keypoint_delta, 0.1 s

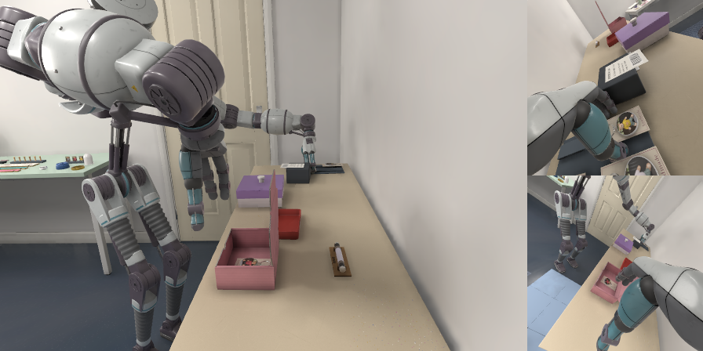R -115 225 582, 0 100 0, 9 0 100, 119, tips 21 -14 152, 30 130 154, 6 130 155. L 209 491 1719, 0 100 0, -4 0 100, 70, tips 22 -12 153, 30 -103 154, 6 -103 154. Base. Camera 1295, -2 29 96, 100 6 0

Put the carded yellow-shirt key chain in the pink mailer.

R502499501499500500499501500t500500500i500500500m500500500 L500505502501501493500499502t500500500i500500500m500500500 B500500500
